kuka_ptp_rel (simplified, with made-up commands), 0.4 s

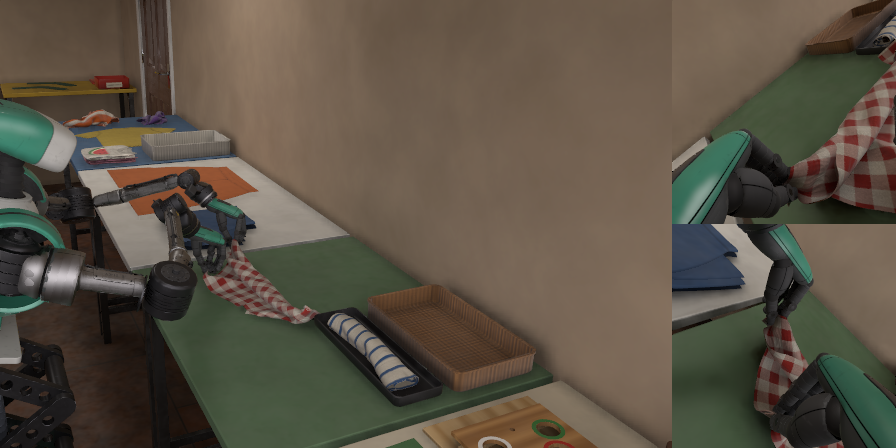R joints 86 15 -73 100 40 -84 63, 546 88 52, 3 4 -100, 97 26 3, 0, tips 15 37 125, 17 49 125, 3 47 125, -13 47 122, -28 49 109. L joints 71 48 -45 89 73 -62 8, 654 191 63, 3 -23 -97, -91 40 -12, 0, tips 16 -42 125, 25 -51 126, 5 -46 124, -13 -47 122, -28 -49 109. Torso joints 150. Base. Camera 68 -1526 768, 44 83 -33, 89 -46 3

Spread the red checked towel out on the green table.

R: PTP_REL {A1 0.68, A2 13.69, A3 7.71, A4 13.48, A5 8.39, A6 -3.83, A7 1.60}
R: GRIP(0.4)
L: PTP_REL {A1 3.43, A2 1.93, A3 0.37, A4 12.23, A5 -4.88, A6 -8.83, A7 18.88}
